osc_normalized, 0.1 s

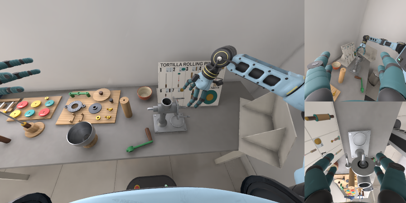R 483 -219 1005, 0 29 -96, -100 5 1, 97, tips 19 -57 131, 19 56 132, -19 56 132, -19 -56 132. L 412 347 1231, 34 -94 -7, -90 -35 26, 112, tips 19 66 131, 19 -66 131, -19 -66 131, -19 66 131. Base. Camera 127 -5 1441, 61 -4 -79, -7 -100 0

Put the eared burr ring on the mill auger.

[0.032, 0.049, 0.062, -0.025, 0.001, -0.012, -0.78, 0.000, 0.000, 0.000, 0.000, 0.000, 0.000, 0.000, 0.000, 0.000, 0.000, 0.000, 0.000, 0.000, 0.002, 0.000, 0.000, 0.000, 0.000, -1.00, 0.000, 0.000, 0.000, 0.000, 0.000, 0.000, 0.000, 0.000, 0.000, 0.000, 0.000, 0.000, 0.000, 0.000, 0.000]
